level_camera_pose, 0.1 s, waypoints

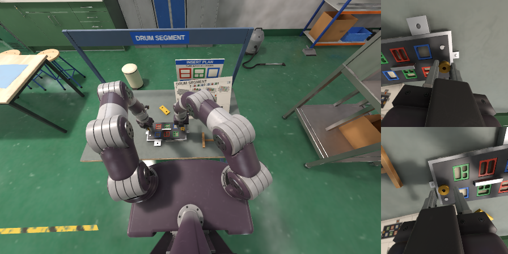R -59 796 440, 0 100 -1, -100 0 -3, 44. L -294 802 432, 0 100 0, -96 0 27, 29. Base. Camera 883, 0 88 48, 100 0 0
R485699360500600499400500497044 L427700358500600500404500527029 B500500500

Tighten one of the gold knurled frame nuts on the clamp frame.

R485699360500600500400500498044 L427700358500600500404500527000
